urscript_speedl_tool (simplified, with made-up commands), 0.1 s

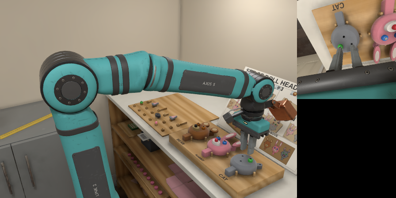R 314 547 777, 0 100 0, -48 0 88, 21. Base. Camera 666, -1 41 91, 100 3 0

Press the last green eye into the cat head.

speedl(in_tool([0.013, 0.244, -0.004, 0.00, 0.00, 0.00]), a=5)
rq_move(196)
set_base([0.000, 0.000, 0.00])
